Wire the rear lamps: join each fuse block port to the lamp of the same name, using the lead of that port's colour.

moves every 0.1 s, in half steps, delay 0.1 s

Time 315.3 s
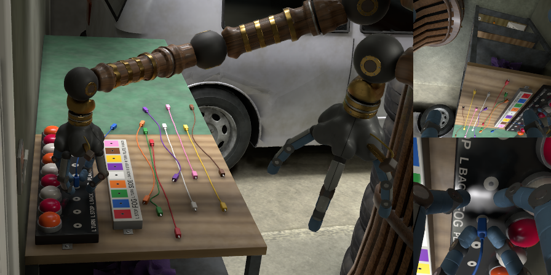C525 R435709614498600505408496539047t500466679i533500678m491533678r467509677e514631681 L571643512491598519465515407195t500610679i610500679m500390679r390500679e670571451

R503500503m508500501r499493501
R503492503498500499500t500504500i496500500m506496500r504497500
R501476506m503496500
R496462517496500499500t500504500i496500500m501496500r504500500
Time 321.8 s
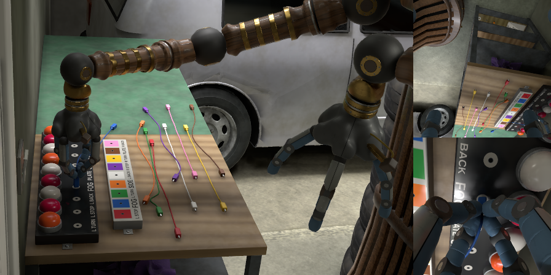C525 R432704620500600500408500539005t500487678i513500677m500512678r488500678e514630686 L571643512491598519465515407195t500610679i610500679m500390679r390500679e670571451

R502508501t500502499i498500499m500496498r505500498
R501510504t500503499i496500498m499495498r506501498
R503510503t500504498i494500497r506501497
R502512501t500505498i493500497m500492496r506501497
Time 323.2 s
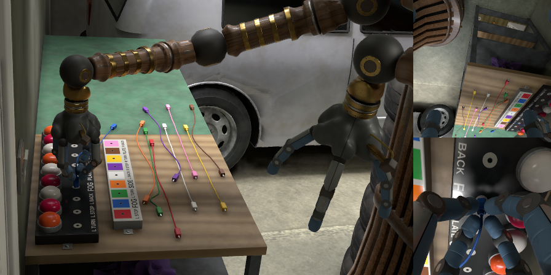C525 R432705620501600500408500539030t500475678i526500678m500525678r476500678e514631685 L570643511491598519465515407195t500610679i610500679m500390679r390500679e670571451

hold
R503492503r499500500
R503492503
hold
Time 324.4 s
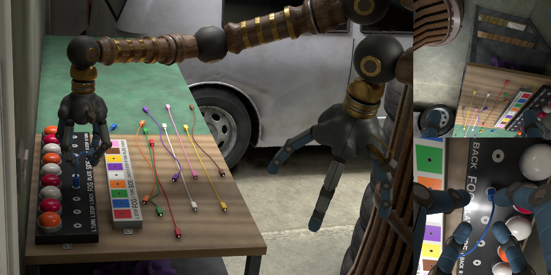C525 R439693626504599487409509541047t500466679i534500679m500533679r466500679e518634701 L571643512491598519465515407195t500610679i610500679m500390679r390500679e670571451

R586496576482504492500e564562596
R586502576481504490500e570560588
R586508576481504490500e578562576
R588512576481504490500e586562568
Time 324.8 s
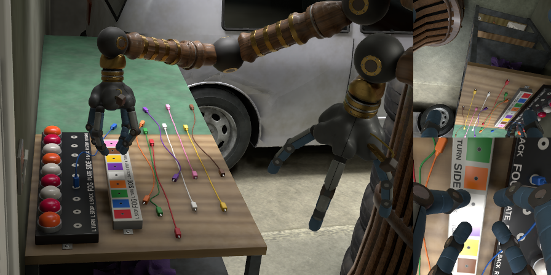C525 R458693642507596473411519542047t500466679i534500679m500533679r466500679e535648722 L571643512491598519465515407195t500610679i610500679m500390679r390500679e670571451

R588512576481504490500e593560560
R586514576482504492500e596560549
R588516576482504492500e600558540
R588516574482504492500e602556531
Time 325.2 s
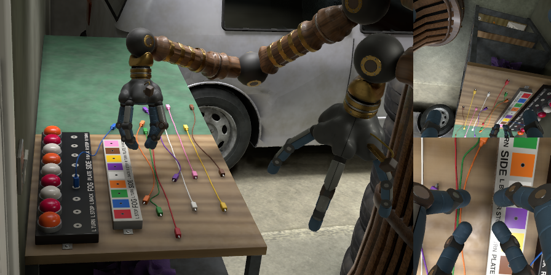C525 R477696657510591459414529542047t500466679i534500679m500533679r466500679e558662733 L571643512491598519465515407195t500610679i610500679m500390679r390500679e670571451

R586516574482502492500e602552523
R588518574481502490500e602550513
R585520572482504492500e602546504
R580522569482504492500e597538499
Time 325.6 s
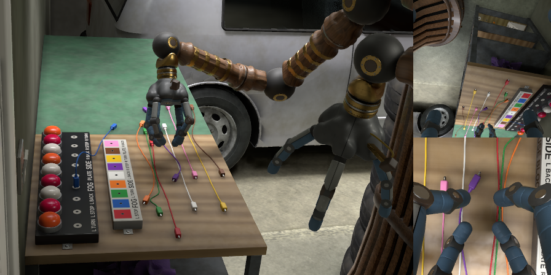C525 R495699672512583446416538540047t500466679i534500679m500533679r466500679e582674736 L571643512491598519465515407195t500610679i610500679m500390679r390500679e670571451

R568522560484502492500e579516514
R554524547484502494500e561496531
R534524529486502495500e540490529
R516520515490500494500e517490519
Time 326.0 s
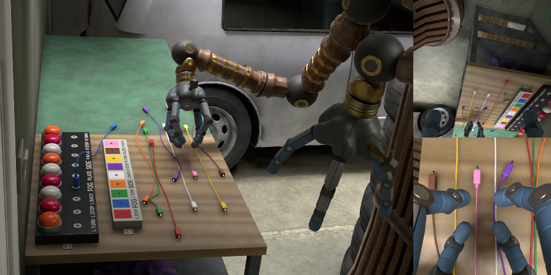C525 R506704681513576436419545537047t500466679i534500679m500533679r466500679e597676740 L571643512491598519465515407195t500610679i610500679m500390679r390500679e670571451

R505512505e502494510
Re499498504
R502498501500500500500
R502498501
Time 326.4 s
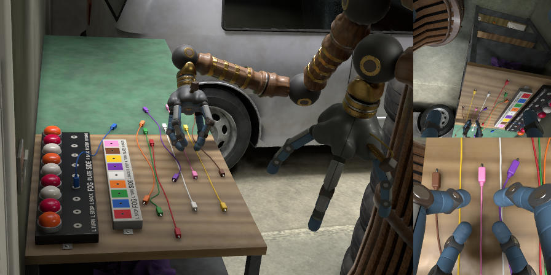C525 R507706682514574434420547536047t500466679i534500679m500533679r466500679e598676741 L570643512491598519465515407195t500610679i610500679m500390679r390500679e669571451

R505500495t500503500i498500500m500497500r502500500e499496504
R510510465506500501500t500505500i495500500m500495500r505500500e502488516
R517522432513502503500t500505500m500495500e501496506
R522528419513502503500t500505500i495500500m500495500r505500500e501512485
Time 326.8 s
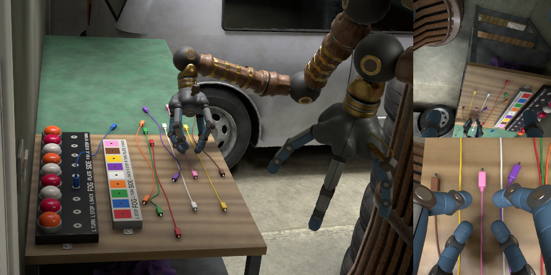C525 R508708675513577438419545539039t500471679i530500679m500529679r470500679e598675743 L571642512491598519465515407195t500610679i610500679m500390679r390500679e670571451

R522530421511500504500t500505500i495500500m500495500r505500500
R517530442509500502500t500505500i495500500m500495500r505500500
R510526465t500505500i495500500m500494500r505500500
R505520486t500505500i495500500m500494500r505500500
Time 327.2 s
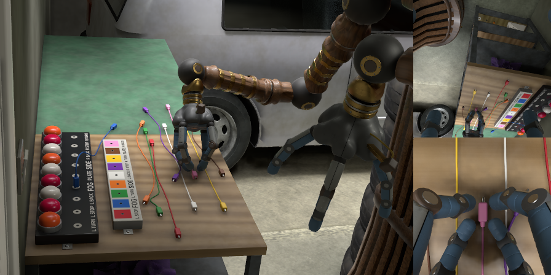C525 R512715661512581443419541542027t500477679i525500679m500524679r475500679e599678738 L571643511491598519465515407195t500610679i610500679m500390679r390500679e669571451

R502514500t500505500i495500500m500494500r505500500
R501508504t500505500i495500500m500494500r505500500
Rt500505500i495500500m499500499r500501500
R502502500t500505500i494500500m498501499
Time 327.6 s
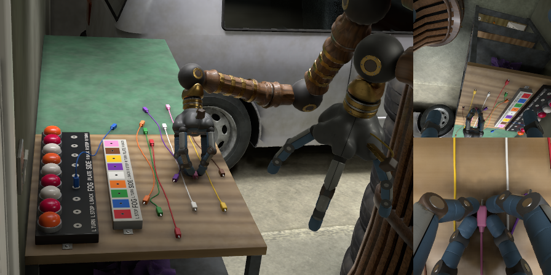C525 R512717661512581443419542542016t500483679i519500679m502519680r480498679e599679737 L571643512491598519465515407195t500610679i610500679m500390679r390500679e670571451

Rt500505500i494500500
Rt500505500i494500500
Rt500505499i494500499
Rt500506499i494500499
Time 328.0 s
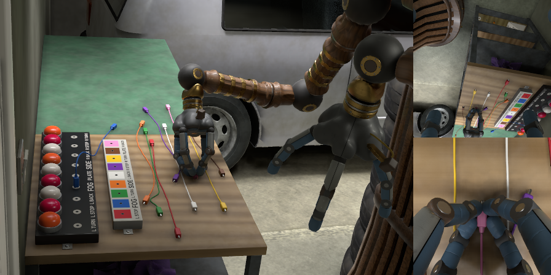C525 R512717661512581443419542542011t500489679i513500680m502520679r479499678e599679737 L571643512491598519465515407195t500610679i610500679m500390679r390500679e669571451

R500500502500500502500t500494499i504500499m498497500r504502500
R499496506509500504500t500493500i505499499r504502501
R496490511517500504500r505502500
R484480520526500506500i503500500m497496499r504503499
R468474528532500507500t500499500r505503498
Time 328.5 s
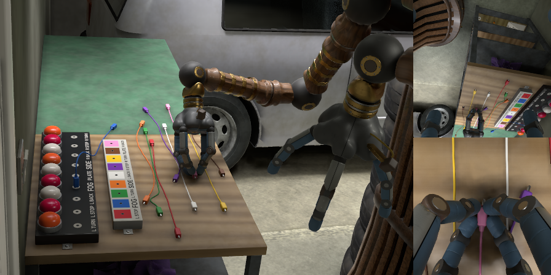C525 R511716663510586450418536545017t500483679i517500679m502520680r480498680e595676740 L571643512491598519465515407195t500610679i610500679m500390679r390500679e669571451

R452474530533500509500
R439478527533500509500m497495498
R432480525535500508500m496495498r505504498e403444515
R431482521535500508500e396426523
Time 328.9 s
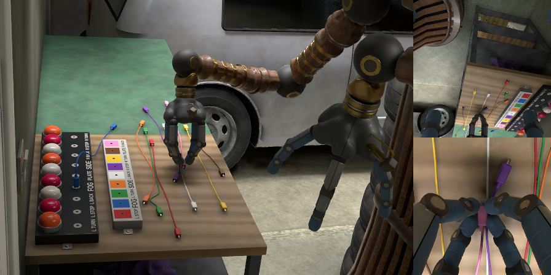C525 R499711670506596474417519552017t500482679i517500679m502519680r481499680e577666744 L571643512491598519465515407195t500610679i610500679m500390679r390500679e669571451

R431482521535500508500m496495497r506504497e396416521
R431484521535500508500m495494497r506504497e404428502
R431484521533500509500e412440486
R430486519533500511500m495494497r506505496e419444478
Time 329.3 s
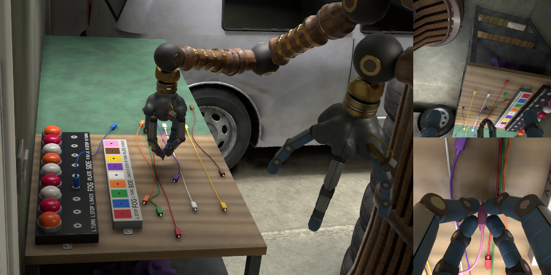C525 R483708675501600500416501554017t500482679i517500679m501519680r481499680e555650745 L571643512491598519465515407195t500610679i610500679m500390679r390500679e670571451

R430486519535500510500r507505496e413424480
R430488519535500508500m494493496e413420473
R431488521533500509500e423438461
R432490518533500509500e433454450
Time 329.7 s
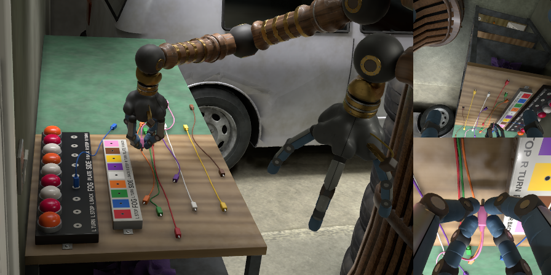C525 R467705680495596526417482552017t500482679i517500679m501519679r481499679e537635739 L571643512491598519465515407195t500610679i610500679m500390679r390500679e670571451

R432492518535500510500r507506496
R434494518535498510500m493493496
R446502515533498509500r508506496
R460508512532500507500m493492496
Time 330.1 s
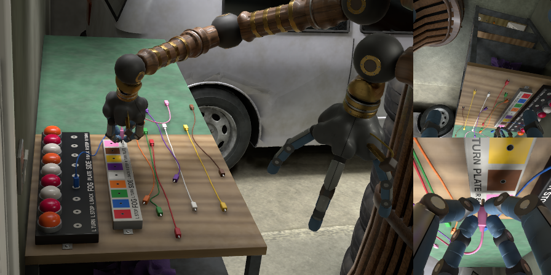C525 R451704685490586550418464545017t500482679i517500679m501519679r481499679e525628727 L571643512491598519465515407195t500610679i610500679m500390679r390500679e670571451

R479514507526500506500m493492496r508507496
R495514503516498506500
R504510501507498504500r509507496
R505502503502500501500m492491496
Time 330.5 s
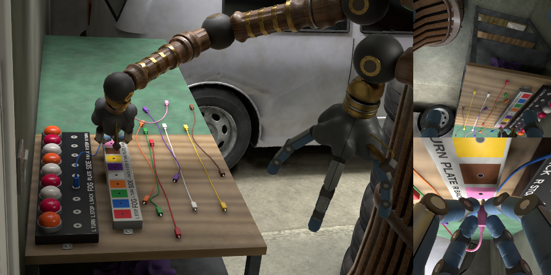C525 R447706686486576563420454538017t500482679i517500679m501519679r481499679e522628720 L571643511491598519465515407195t500610679i610500679m500390679r390500679e670571451

Rr509507495
Rr510507495
Rm492490495
hold
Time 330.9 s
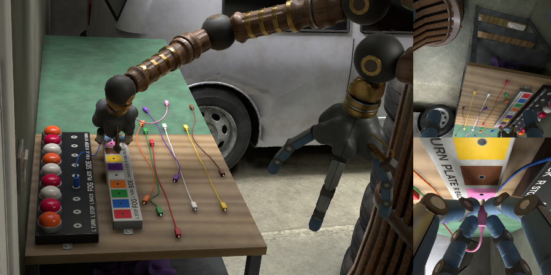C525 R447706686486576564420454538017t500482679i517500679m501519680r481499679e522628720 L571643512491598519465515407195t500610679i610500679m500390679r390500679e670571451

R502500501r510508495
R503504505
R504510509m492489494r511508494e497498497
R503510512
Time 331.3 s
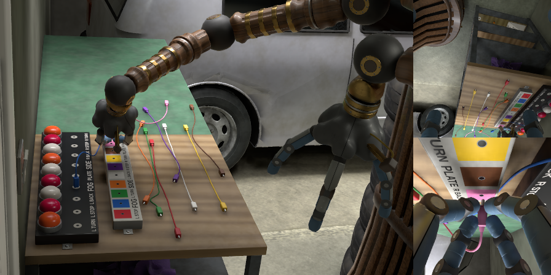C525 R447707687486576564420454538017t500482679i517500679m501519680r481499679e522628720 L571643512491598519465515407195t500610679i610500679m500390679r390500679e670571451

R500506510500500500500
R500504508m491489494r512508494
R502506508
R501506506m491488494
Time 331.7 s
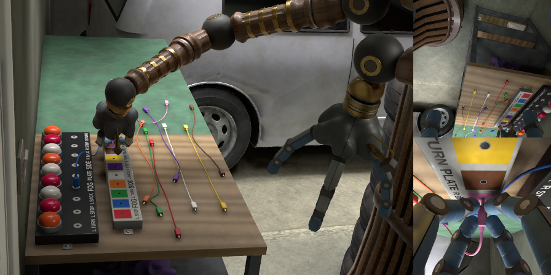C525 R447709688486576564420454538017t500482679i517500679m501519679r481499679e522628720 L571643512491598519465515407195t500610679i610500679m500390679r390500679e670571451

R503506503m491488493
R502504500496500499500r512509493
R503502495489500498500r513509493
R502500493483500496500m491487493
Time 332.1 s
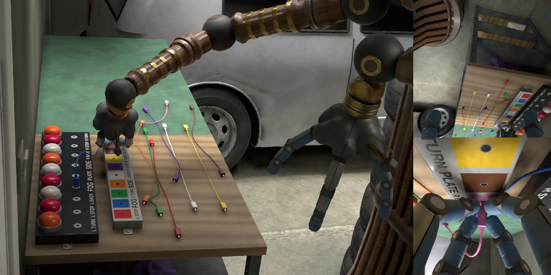C525 R447709688487577563420455539017t500482679i517500679m500519679r481500679e523629721 L571643512491598519465515407195t500610679i610500679m500390679r390500679e670571451

R502500493476500493500
R501498498470500493500
R500496502466500494500r514508492
R501494506463500492500m491486492e523504538
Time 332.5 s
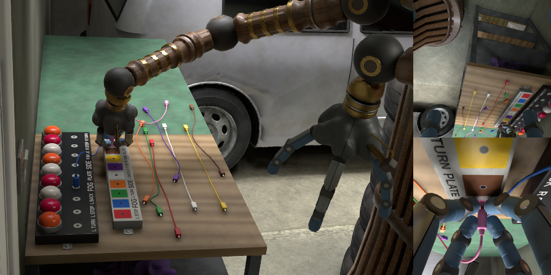C525 R447710686490588547418466546017t500482679i517500679m500519679r481500679e527631728 L571643512491598519465515407195t500610679i610500679m500390679r390500679e670571451

R500494508463500492500m491485492r515508492
R500494508463500492500
R501496506463500492500r515509492
R499496506468500493500m491485492
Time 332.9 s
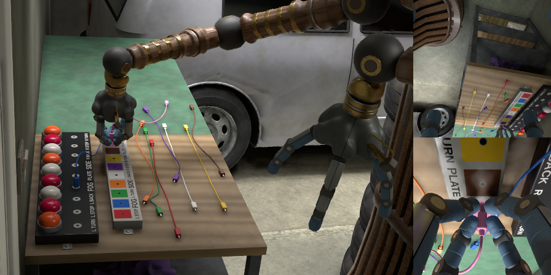C525 R447709686496598521416485553017t500482679i517500679m500519679r482499679e534633736 L571643512491598519465515407195t500610679i610500679m500390679r390500679e670571451

R499496506474500494500m491484492
R501498504483500498500r514510493
Rm491484491
Rr514511492
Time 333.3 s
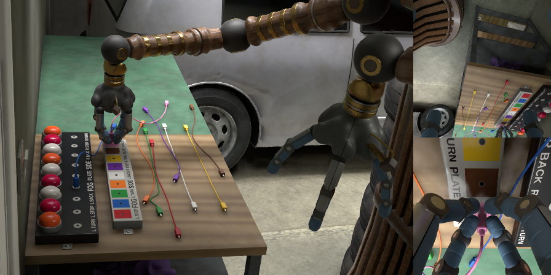C525 R447708687499600505416496554017t500482679i517500679m500519680r482499679e537635738 L571643512491598519465515407195t500610679i610500679m500390679r390500679e670571451

Rm491483491r514511492
hold
hold
R503500503m491483490r514512492
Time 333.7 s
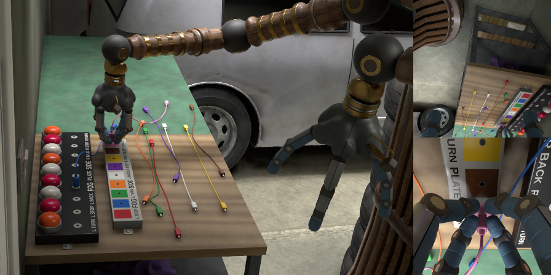C525 R447708686499600505416496554017t500482679i517500679m500519680r482499679e537635738 L571643512491598519465515407195t500610679i610500679m500390679r390500679e670571451

R503500505
R501502506m490482490
R499502504
R499502502m490482490
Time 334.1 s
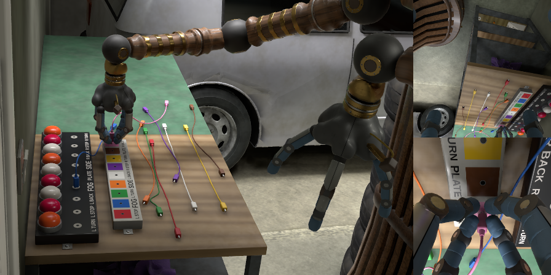C525 R447708687499600505416496554017t500482679i517500679m501519679r482499679e537635738 L571643512491598519465515407195t500610679i610500679m500390679r390500679e670571451

R500504500r514513492
Rm490482489
R504506499
Re496496499
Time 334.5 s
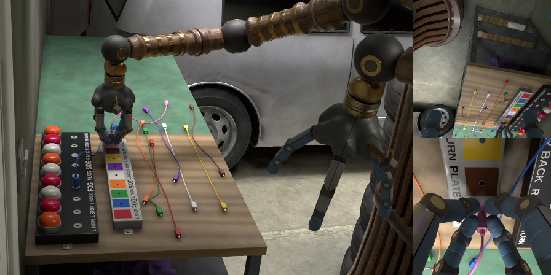C525 R447709687499600505416496554017t500482679i517500679m501519679r482499679e537636738 L571643512491598519465515407195t500610679i610500679m500390679r390500679e670571451

R502506500m489482489r513514492
R502506500
R502508500
Rr514515492
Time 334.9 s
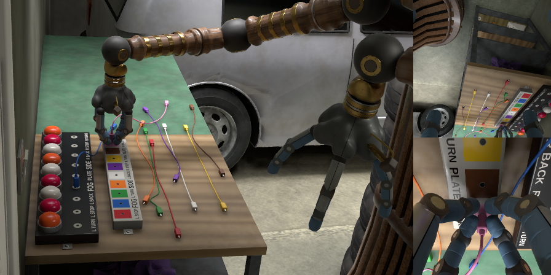C525 R447709687499600506416496554016t500482679i517500679m501518679r482499679e537635738 L571643512491598519465515407195t500610679i610500679m500390679r390500679e670571451

R500508502
hold
R503508503
R503510503m488482489
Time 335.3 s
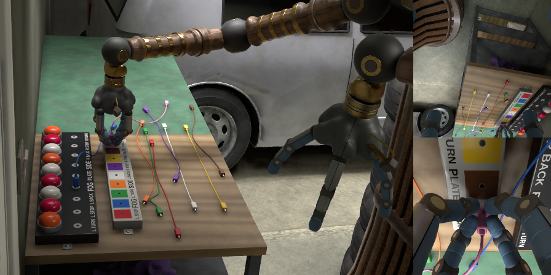C525 R447710686498600506416496554016t500482679i517500679m501518679r482499678e537635738 L571643512491598519465515407195t500610679i610500679m500390679r390500679e670571451

Rm488482490r513516492
Rr514516492
hold
Rm487482490
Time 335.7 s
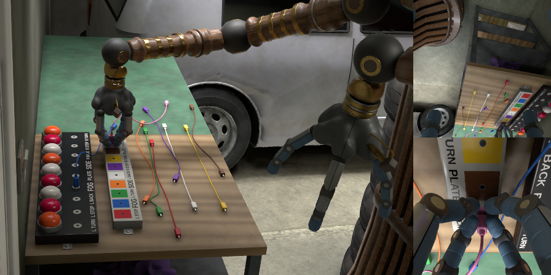C525 R447711687499600505416496554016t500482679i517500679m501518679r482499679e537635738 L571643512491598519465515407195t500610679i610500679m500390679r390500679e670571451

Rr514516492
Rt500497500i503500500m487484490r511516492
R502506500t500492500i509500500m487491490r505517493
R503508497t500487500i514500500m487498491r497517493
R503506497t500487500i514500500m488502492r493516494
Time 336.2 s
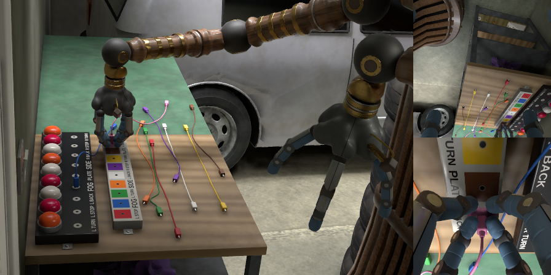C525 R447711686499600505416496554027t500474679i525500678m498522677r478502677e537636738 L571643512491598519465515407195t500610679i610500679m500390679r390500679e670571451

R501502498m489503494r493513496
R502498500t500494500m492503496r495511497
R502498500t500495501i503500501m493503498r498509498
R504496499t500498500i501500500m500506502r496497501
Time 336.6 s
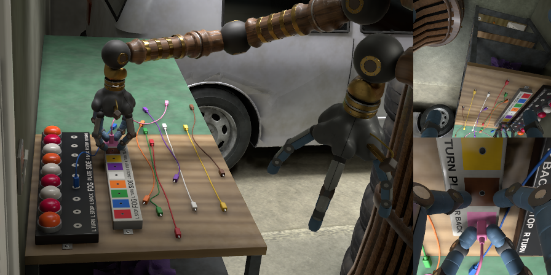C525 R447711685499600505416496554042t500466678i533500678m492529673r467512675e537636737 L571643512491598519465515407195t500610679i610500679m500390679r390500679e670571451

R503494497500500500500t500505499i493500498m506501503r503490501
R502492500t500513495i483500493m508490499r513488497
R501490498t500519491i473500486m506478491r524492490
R502492500t500514493i479500489
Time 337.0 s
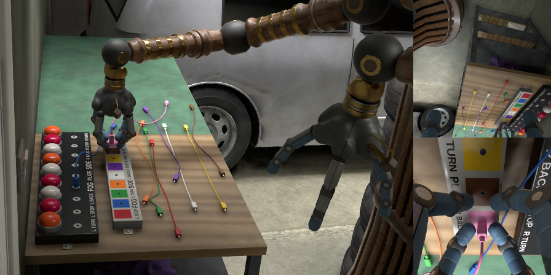C525 R448710684499600505416496554023t500478673i518500672m499521672r478501672e536636737 L571643512491598519465515407195t500610679i610500679m500390679r390500679e670571451

R502496500t500488506i516500507m501512507r488499507
hold
Rt500485506r482500509
hold
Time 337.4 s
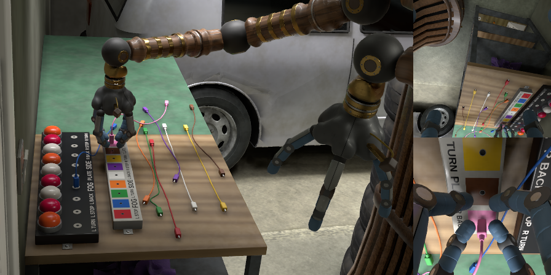C525 R447710684499600505416496554044t500467679i531500678m500531678r468500678e536636737 L571643512491598519465515407195t500610679i610500679m500390679r390500679e670571451

Rt500499500
hold
Rm500501500
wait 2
R502488500496500499500
R502472501489500496500
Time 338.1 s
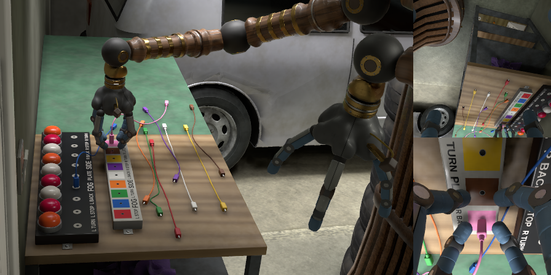C525 R448709684499600504416497554048t500466679i534500679m500534679r466500679e536636737 L571643512491598519465515407195t500610679i610500679m500390679r390500679e670571451

R503450503483500496500
R509432504481500496500e505482521
R530422505481500496500e516484533
R551424508480500494500e532496540
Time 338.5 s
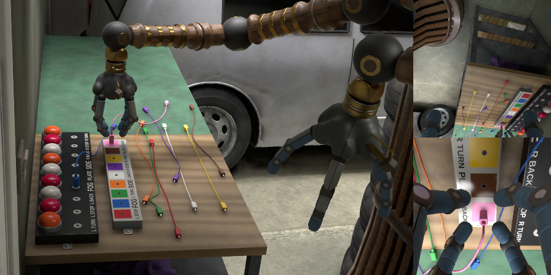C525 R450696684502600491416506554048t500466679i534500679m500534679r466500679e539633743 L571643512491598519465515407195t500610679i610500679m500390679r390500679e670571451

R576446508478500495500e551518543
R595476508478500495500e572538544
R605498510478500493500e583552538
R605508510480498493500e588556530
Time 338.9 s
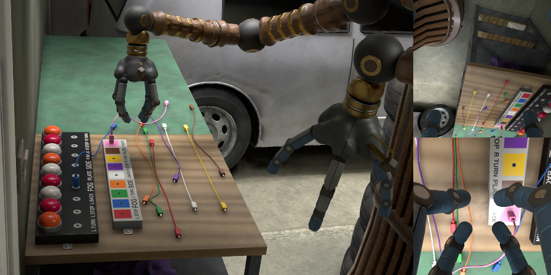C525 R469688685504597475417517552048t500466679i534500679m500534679r466500679e555640753 L571642512491598519465515407195t500610679i610500679m500390679r390500679e670571451

R605516508480498493500e592560523
R605522508480500493500e596560516
R605524508480500493500e601558509
R605524508480498493500e603556500
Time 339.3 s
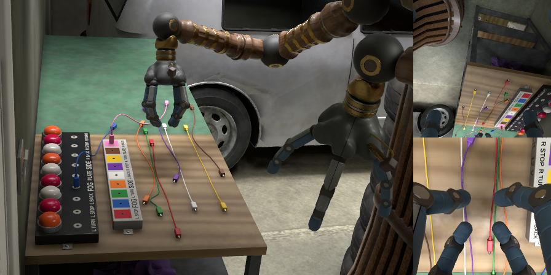C525 R491692686508592461417527549048t500466679i534500679m500534679r466500679e577653757 L571642512491598519465515407195t500610679i610500679m500390679r390500679e670571451

R604528506478498493500e605556493
R602530506478500493500e606534505
R600532507480500493500e604514514
R593530509482498494500e596500516
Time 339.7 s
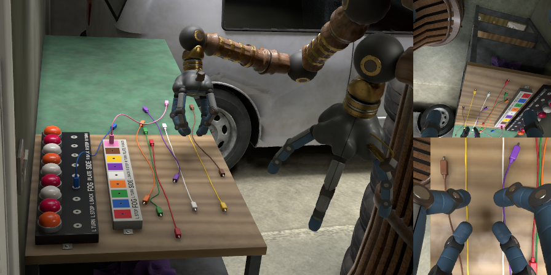C525 R513698687511584447418538544048t500466679i534500679m500534679r466500679e602662758 L571642512491598519465515407195t500610679i610500679m500390679r390500679e670571451

R569526506482498494500e571488520
R548522503486498495500e542464537
R536522504488498495500e520430559
R526520504488500495500e509428555
